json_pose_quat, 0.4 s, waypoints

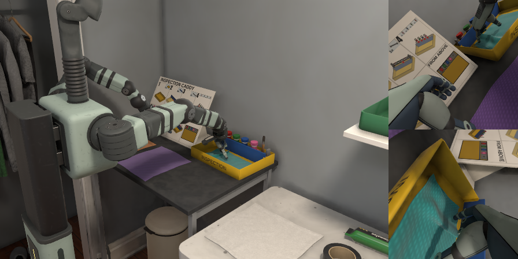R 698 -32 21, 25 -26 -93, 50 86 -11, 58, tips 13 -11 103, 13 85 105, 5 36 62, -8 34 56. L 543 228 81, 2 -14 -99, -99 14 -4, 65, tips 12 0 104, 18 -78 105, 3 -78 105, -11 -79 102. Base. Camera -388 -1096 757, 60 70 -38, 76 -65 0
{"right": {"position": [0.698, -0.032, 0.021], "rotation": [0.157, 0.247, 0.952, -0.096], "gripper": 0.058, "thumb": [0.013, -0.011, 0.103], "index": [0.013, 0.085, 0.105], "middle": [0.005, 0.036, 0.062], "ring": [-0.008, 0.034, 0.056]}, "left": {"position": [0.543, 0.228, 0.081], "rotation": [0.039, 0.654, -0.754, 0.058], "gripper": 0.065, "thumb": [0.012, 0.000, 0.104], "index": [0.018, -0.078, 0.105], "middle": [0.003, -0.078, 0.105], "ring": [-0.011, -0.079, 0.102]}, "base": [0.000, 0.000, 0.000]}

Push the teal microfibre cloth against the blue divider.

{"right": {"rotation": [0.159, 0.241, 0.952, -0.099], "gripper": 0.055, "thumb": [0.012, -0.010, 0.103], "index": [0.014, 0.078, 0.106], "middle": [0.005, 0.037, 0.062]}, "left": {"rotation": [0.039, 0.655, -0.753, 0.058]}}
